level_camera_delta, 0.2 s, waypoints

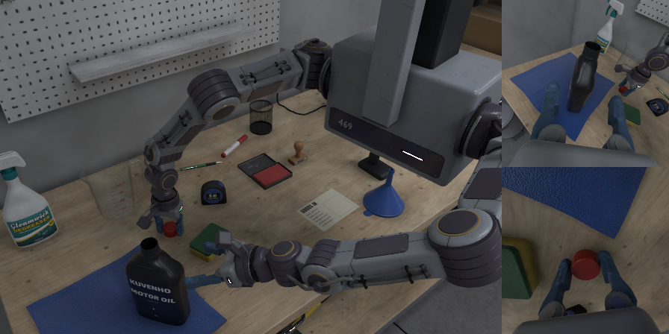R -215 822 794, 0 100 0, -98 0 21, 37. L -96 642 526, -88 38 29, 31 0 95, 72. Base. Camera 846, 0 62 79, 100 1 0

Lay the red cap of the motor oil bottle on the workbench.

R500507499500500500463 L500500500500500500500 B500500500
